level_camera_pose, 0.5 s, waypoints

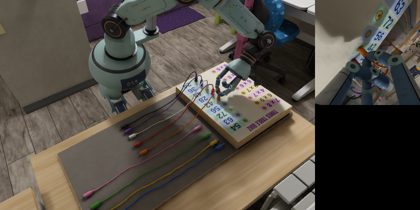R 210 699 723, -62 66 -42, -55 -75 -36, 14, tips 0 28 101, 8 3 145, -8 3 145. Base. Camera 780, -5 72 69, 100 7 0
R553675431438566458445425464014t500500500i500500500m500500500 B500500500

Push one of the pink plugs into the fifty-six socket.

R553674431438566458445425464023t500500501i504504501m496503501
